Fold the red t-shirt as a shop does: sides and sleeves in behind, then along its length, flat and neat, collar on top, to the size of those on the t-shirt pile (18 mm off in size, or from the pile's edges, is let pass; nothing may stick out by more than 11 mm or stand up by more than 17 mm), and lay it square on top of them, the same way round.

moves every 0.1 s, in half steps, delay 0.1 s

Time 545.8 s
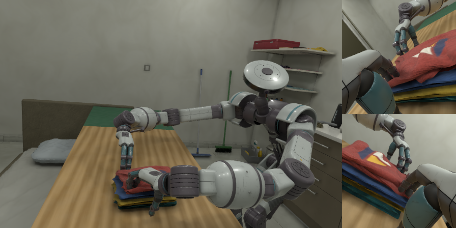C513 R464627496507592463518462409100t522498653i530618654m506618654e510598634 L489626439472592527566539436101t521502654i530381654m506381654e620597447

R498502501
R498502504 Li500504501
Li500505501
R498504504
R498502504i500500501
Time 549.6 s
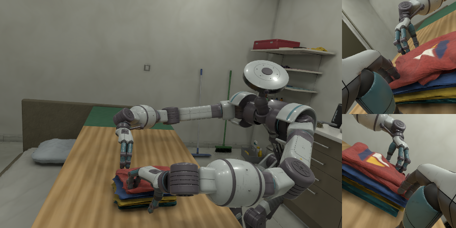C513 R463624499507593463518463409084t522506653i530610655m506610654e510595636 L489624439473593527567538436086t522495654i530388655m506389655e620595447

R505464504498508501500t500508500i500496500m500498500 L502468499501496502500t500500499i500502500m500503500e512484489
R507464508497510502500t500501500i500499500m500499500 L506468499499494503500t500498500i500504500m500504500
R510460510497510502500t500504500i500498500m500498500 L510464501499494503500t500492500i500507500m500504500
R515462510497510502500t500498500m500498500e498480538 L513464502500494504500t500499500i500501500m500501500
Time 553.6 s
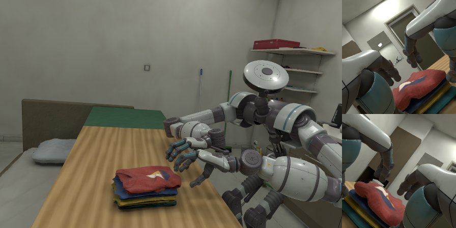C513 R520614491441574468440433456075t521510653i530607655m506606654e516612623 L528614466433574496574567496075t521490653i530394655m506394654e693602434

R502508499500502500500
hold
L500500500
hold
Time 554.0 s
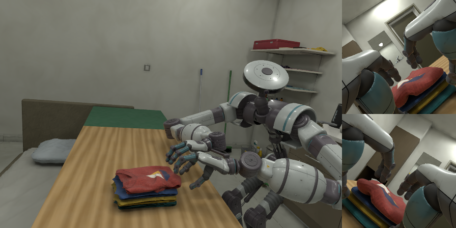C513 R520617491440574468439433458075t521510653i530607655m506606654e516613622 L528616466433574495574567496075t521490653i530394655m506394654e693603435

hold
hold
R498498501
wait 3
R497504499501500497500t500501500i500498500m500498500 L497502499502500499500
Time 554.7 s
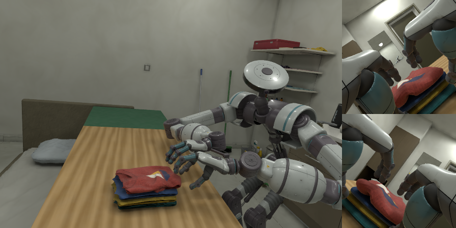C513 R520616491440574468439433458075t521510653i530607655m506606654e516613622 L528616466433574495574567496075t521490653i530394655m506394654e693603435

R494506497502500495500t500505500m500499500 L492504498t500494500i500503500m500502500
R488508495503500494500t500501500i500499500m500499500 L489506497501500497500t500499500i500501500m500501500
R485508495502500492500i500499500m500499500 L487506498500500496500t500496500i500503500m500502500
R484508495501500490500 L485506497502500495500t500502500i500501500m500501500
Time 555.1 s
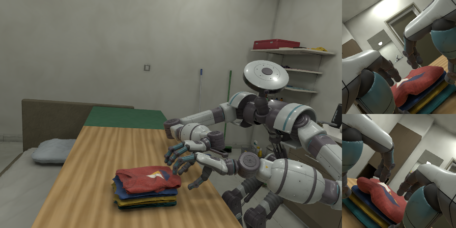C513 R519618490443576469437435457072t521513653i530605655m506605654e516613622 L526617465434575496575566496071t522487653i530396655m506395654e692604435

R482508496501500490500 L482506496502500495500i500500499
R478510494503500489500 L482506496502500495500t500502500i500499500
R478510494503500489500 L482506496502500495500
R480508493503500489500e497492502 L481506495502500495500
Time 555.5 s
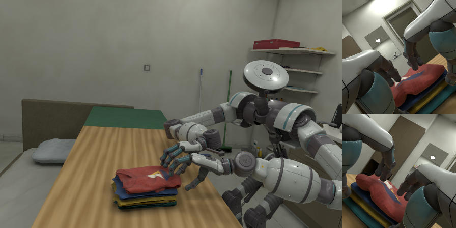C513 R515620489449581471432441456072t521512653i530604655m506604655e516614622 L523618465437577496577563497072t521488653i530396654m506396654e688603434

R480508493503498489500 L481506495502500495500
R478506494503500489500 L484504495
R482506496502500492500 L485506495501500497500
R486504496502500495500 L485504495501500497500
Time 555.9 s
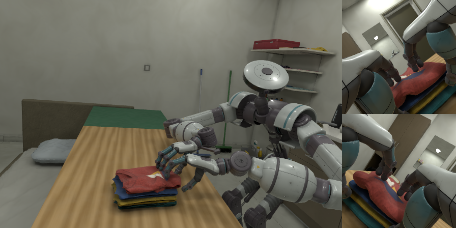C513 R511622488455585473428448455072t521512653i530604655m506604655e516613623 L519620464439579497579561498072t521488653i530396655m506396654e683603434

R489504497502500495500 L489500497
R492502498 L495500498
hold
R500500500 L500500500
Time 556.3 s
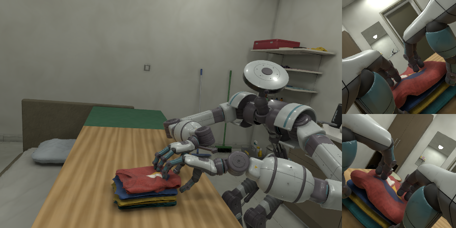C513 R509622487458587474427450454072t521512653i530604655m506604655e516613623 L517620463440580497580560498072t521488653i530396655m506396654e681603434

hold
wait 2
Rt500502500i500499500m500499500 L500500500501500497500t500499500i500501500m500501500
R503498501t500505500i500495500m500495500 Lt500495500i500505500m500505500
R503496501501500497500t500506500 L500498500
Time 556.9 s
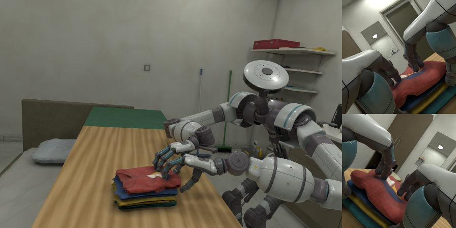C513 R509622487458587474427450454070t521513653i530604655m506604655e516613623 L517620463441581498581559498071t521488653i530396655m506397654e681603434

R503496501t500505500i500495500m500495500 L500498500t500495500i500505500m500505500
R502496499t500504500i500495500m500495500 L500496500501500497500t500496500i500505500m500505500
R500496500t500504500i500495500m500495500 Lt500496500i500505500m500505500
R500494500501500497500i500495500m500495500 L500496500t500496500i500505500m500505500
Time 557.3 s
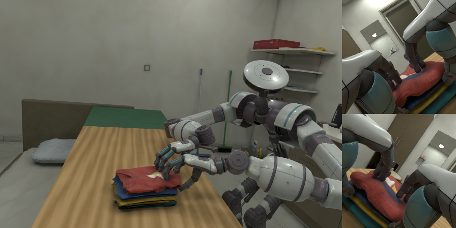C513 R510622487459587474426451454057t521519653i530597655m506597655e516613622 L517619463442581498581558498058t522482653i530403655m506404654e681602433

Rt500503500i500495500m500495500 Lt500496500i500505500m500505500
R500496500t500503500i500494500m500495500 L500496500t500496500i500506500m500505500
R497496499t500504500i500495500m500495500 Lt500496500i500506500m500505500
R497496499501500497500t500504500i500494500m500495500 L497498499t500496500i500506500m500505500
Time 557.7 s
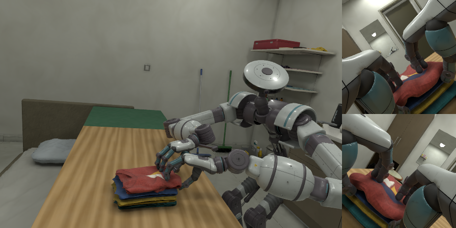C513 R510621488460588474425452454047t522523653i530590655m506590655e516612622 L518619463442581498581558498047t522477653i530410655m506410654e680601433

R499496498t500504500i500494500m500495500 L497498499t500496500i500506500m500505500
R500498500500500500500t500504500i500494500m500495500 L497498499t499496500i500506500m500505500
R498496501t500504500i500494500m500495500 L499498498t499495500i500506500m500505500
R498498501499500503500t500504500i500494500m500495500e496492505 L497498499499500503500t500495500i500506500m500505500
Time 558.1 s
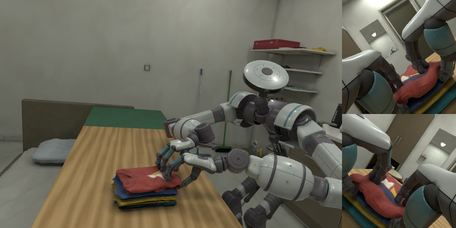C513 R509620487460588474425453454035t522527653i529582655m506584655e516612622 L517619463442581498581558498035t521472653i530418655m506416654e680601433

R500498500499500503500t500504500i500494500m500495500 L497498499t500495500i500506500m500505500
R500498500498500504500t500504500i500494500m500494500 Lt500495500i500506500m500505500
R500498500498500504500t500504500i500494500m500494500 L497500499499500503500t500494500i500506500m500505500
R500500500498500505500t500505500i500494499m500494499 Lt500494500i500507500m500505500
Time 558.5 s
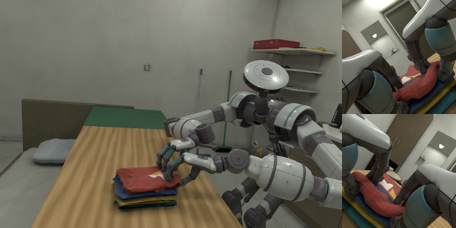C513 R509619487458587473426451454024t522532653i529575655m506578655e515611622 L517618463441581498581559498022t521466654i530425655m506423654e680602433

R500500500499500507500t499505500i500493499m500494499 L498500501499500503500t500494500i500507500m500505500
R502500499498500508500t499505500m500494500 L499500498499500503500t500494500i500507499m500505500
R502502499498500508500t500505500i500496500m500495500 L499502498498500505500t500494500i500508499m500505500
R502504499497500511500t500505500i500496500m500495500 L499502498498500505500t500493500i500507499m500505500
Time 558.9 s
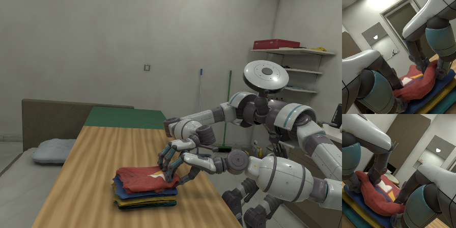C513 R509619487454584472429446455012t521537653i529568654m506571655e515611623 L516618463439579497579561498009t521460654i530432655m506429655e680603434

R500502500498500513500t500506500i500495500m500494500 L500502500498500505500t500493500i500507499m500506500
R501504502496500514500t500506500i500494500m500494500 L500502500498498505500t500497499i500504499m500506500
R501504502495500512500t500507500i500494499m500493499 L498502501498500505500m500507499
R500506500498500508500t501510498i500493498m500495498 Lt501487497i499509497m500504498
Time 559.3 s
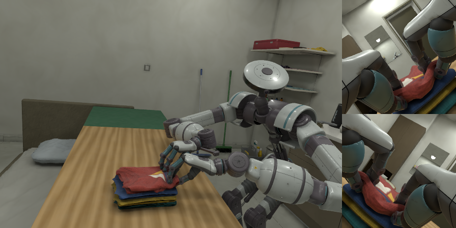C513 R509619487447579470434439456005t521540654i530566656m506566656e516612623 L516618463436577496577564497006t521460655i530434656m506434656e681605434

R497504499t502524492i499483493m501490495 L499502498t502473492i499518494m500506496
Rt504537485i498474488m502485492 Lt504461485i498525489m501510493
Rt505539483i498473487 Lt504459482i497528487m501512492
Rm501484492 Lm501512493
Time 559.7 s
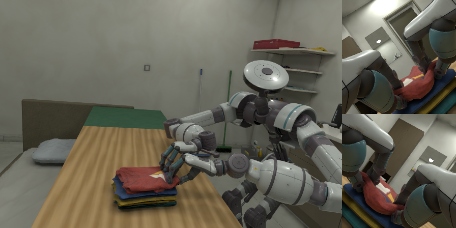C513 R509619487445578470435437456003t522542654i531565655m507566656e516613623 L516618463435576496576565497002t522457654i531434656m506434655e681606435

hold
hold
hold
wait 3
R497496499 L499498498
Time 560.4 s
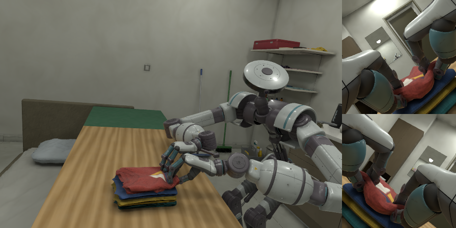C513 R509619487445578470435437457003t523542654i531565655m511566656e516613623 L516618463435576496576565497002t522457654i531434656m505434654e681606435

R496490500499500503500 L499494498501500497500
R496484500e496486500 L497488499
R496482500e495484498 L497484499501500497500
R496478500501500497500e495484498 L496480498501500497500
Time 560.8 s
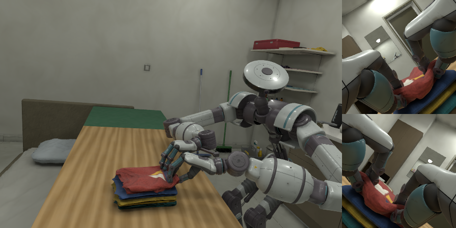C513 R508617487444577469436437457003t523542654i531565655m511566656e516612623 L516617462436577496577564497002t522457654i531434656m505434654e681605434

R496480500e496488498 L495478496501500497500
R493474499501500497500e495484498 L494476497501500497500
R493474499 L495474498501500497500
R490470499501500497500 L494470497500500496500
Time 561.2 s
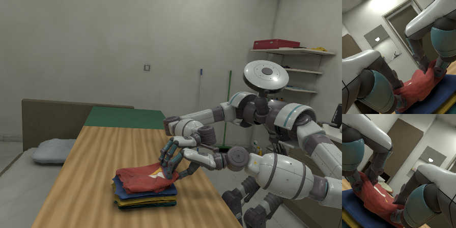C513 R507612487446578470435438457003t523542654i531565655m511566656e515609623 L515612462438578497578562498002t522457654i531434656m505434654e679602433

R490470499502500495500 L491468496500500496500
R488466500502500495500 L488468495502500495500e483472494
R487466498502498495500 L488468495502500495500
R486464496502498495500 L487464494502500495500
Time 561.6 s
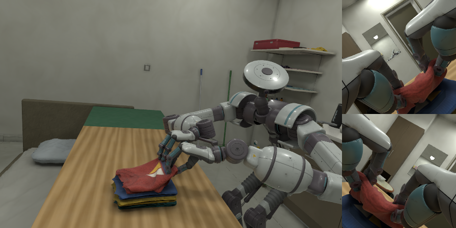C513 R505606487448580471433441456003t523542654i531564655m511565656e514606622 L513606461440580497580560498002t522457654i531434656m505434654e676597432

R485464497502500495500e493474495 L485464495502500492500
R482464496502500492500e493470495 L480462493502500492500
R477462497502500492500 L477462492502500492500
R475462496503500489500 L477462492501500490500
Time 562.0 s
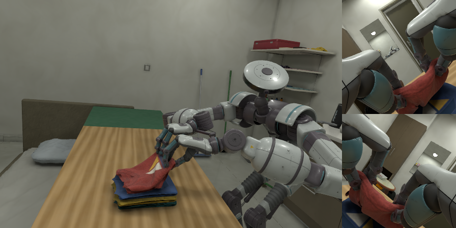C513 R502599486452583472430445455003t523542654i531564655m511565656e512601621 L509599460445583499583555499002t522457654i531434656m505434654e671593431

R475464496503500489500 L477464492503500489500
R474462494503500489500 L474464491503500489500
R471464493503500489500 L472464491503500489500
R470466492503500489500e496470489 L469464490503500489500
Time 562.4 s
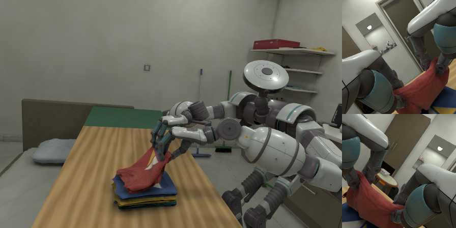C513 R497592485459587474426451454003t523542654i531564655m511565656e512596619 L505592458451587501587549500002t522457654i531434656m505434654e663588431

R466466492503500489500 L468466488502500487500
R466468492502500487500i497474488 L466468489502498487500
R466468492502500487500 L465468490502498487500e446468510
R465468490504500486500 L465470490504500486500
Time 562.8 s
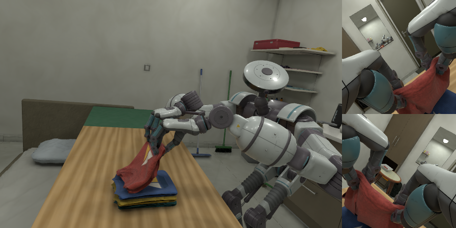C513 R490585483467591476422459453003t522541654i531564655m511565656e511590616 L498585456459591503591541502002t522457654i531434656m505435654e652584433

R465470490505500488500m496485492 L464468488505500488500
R463472491503500489500i498474488 L464472488503500489500
R460472490501500490500t504540483 L461472488501500490500
R458474491503500489500 L459472489500500488500
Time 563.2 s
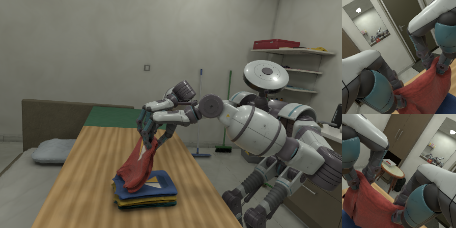C513 R483579481475594478419467452002t521541654i530564655m505564656e512585613 L491579454467594506594533502002t522457654i531435656m505435654e641578435

R458474491503500489500t505541483m502484492 L459474489501500490500
R462474489502500492500e502468483 L464474488501500490500t504460483
R469476490501500493500 L469474490502498492500
R478472494502500495500 L478472494501498493500
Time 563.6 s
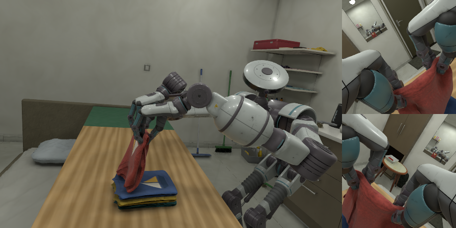C513 R475575479482596480417475451002t521540654i530564655m503563655e512580608 L484574452474596508597526502002t522457654i531435656m505435654e629573440

R486472499502500496500 L489472497500500496500e476472511
R494470501501500497500 L495470498501500497500e488472507
R497468502501500497500i498474488 L496470498501500497500
R498468501 L497468499
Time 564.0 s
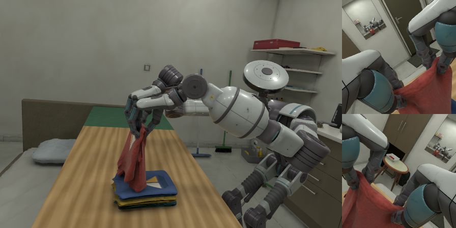C513 R473569479486597481416478450002t521540654i530563655m503563655e513575605 L481568451478597509597522503002t522457654i531435656m505435654e623567443

R497470502501500497500 L497468502499500498500
R497472502 L498470501
R498470504 L498472501499500498500
R499474503 L500474500
